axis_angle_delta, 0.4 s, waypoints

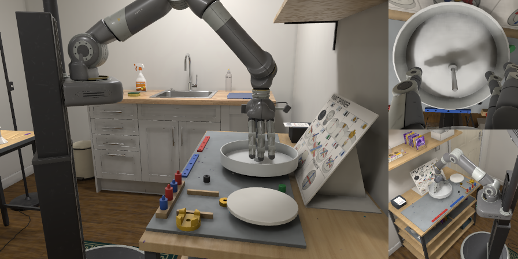R 592 -341 92, -2 -4 -100, -47 -88 4, 152, tips 0 -87 178, 30 115 165, 0 89 178, -30 115 165. Base. Camera 33 -1181 416, 34 91 -25, 93 -36 -2

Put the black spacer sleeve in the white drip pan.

position: 0.0 0.0 0.2; gripper: 14.1; thumb: 0.0 0.5 -0.2; index: 0.0 0.9 -0.8; middle: 0.0 -0.9 0.0; ring: 0.0 0.9 -0.8
base: 0.0 0.0 0.0
